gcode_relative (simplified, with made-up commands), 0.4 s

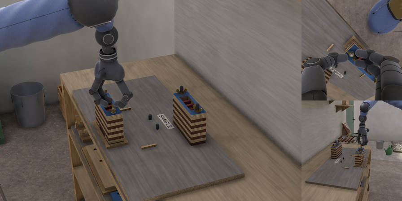R 609 -200 179, 1 1 -100, -67 75 0, 17, tips 0 -21 158, 15 19 160, -15 19 160. Base. Camera 200 -1721 1025, 30 83 -47, 93 -36 -3

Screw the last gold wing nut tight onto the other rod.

G91 G1 X2.7 Y-3.8 Z-0.9 A-0.4 B-0.1 C39.2 S17.3
